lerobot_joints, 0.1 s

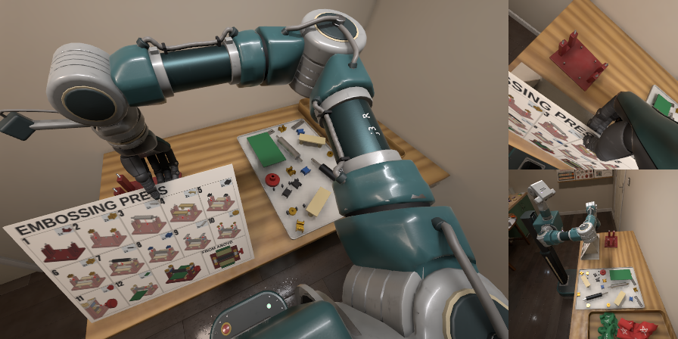R joints 106 18 -89 109 99 -91 92, 392 79 1053, -50 1 -87, 87 -2 -50, 0, tips 15 38 124, 21 51 125, 4 52 124, -12 51 122, -28 50 109. Torso joints 675. Base. Head -23 52. Camera 123 -32 1389, 57 -24 -79, -39 -92 0
{"j1.pos": 105.9, "j2.pos": 18.5, "j3.pos": -89.2, "j4.pos": 108.6, "j5.pos": 98.8, "j6.pos": -91.0, "j7.pos": 91.7, "grip.pos": 0, "thumb_x.pos": 15.1, "thumb_y.pos": 37.7, "thumb_z.pos": 124.2, "index_x.pos": 21.1, "index_y.pos": 50.9, "index_z.pos": 125.5, "middle_x.pos": 4.0, "middle_y.pos": 52.0, "middle_z.pos": 124.1, "ring_x.pos": -12.3, "ring_y.pos": 50.8, "ring_z.pos": 122.4, "little_x.pos": -28.4, "little_y.pos": 50.1, "little_z.pos": 109.4, "t1.pos": 674.7, "forward.pos": 0.0, "left.pos": 0.0, "turn_left.pos": 0.0, "pan.pos": -22.9, "tilt.pos": 51.9}

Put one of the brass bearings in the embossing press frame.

{"j1.pos": 107.6, "j2.pos": 13.4, "j3.pos": -89.9, "j4.pos": 108.3, "j5.pos": 100.2, "j6.pos": -90.4, "j7.pos": 100.9, "grip.pos": 0, "thumb_x.pos": 16.8, "thumb_y.pos": 51.9, "thumb_z.pos": 118.8, "index_x.pos": 20.2, "index_y.pos": 43.2, "index_z.pos": 122.4, "middle_x.pos": 4.1, "middle_y.pos": 51.7, "middle_z.pos": 123.7, "ring_x.pos": -11.9, "ring_y.pos": 47.3, "ring_z.pos": 120.8, "little_x.pos": -27.2, "little_y.pos": 48.8, "little_z.pos": 109.5, "t1.pos": 675.1, "forward.pos": -0.1, "left.pos": -0.1, "turn_left.pos": 0.0, "pan.pos": -22.9, "tilt.pos": 51.9}
